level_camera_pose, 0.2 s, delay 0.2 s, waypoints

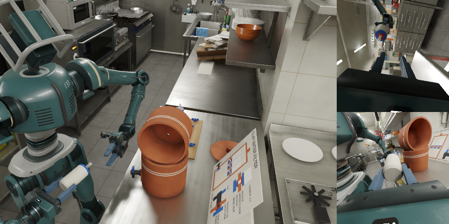R -324 715 684, 51 -4 86, 86 0 -51, 49. L -220 762 879, -24 3 -97, 10 99 1, 41. Base. Camera 919, 2 51 86, 100 -4 0
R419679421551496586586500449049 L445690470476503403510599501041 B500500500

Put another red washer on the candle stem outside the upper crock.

R419679421550495586586501450039 L450700495481536409536589528041
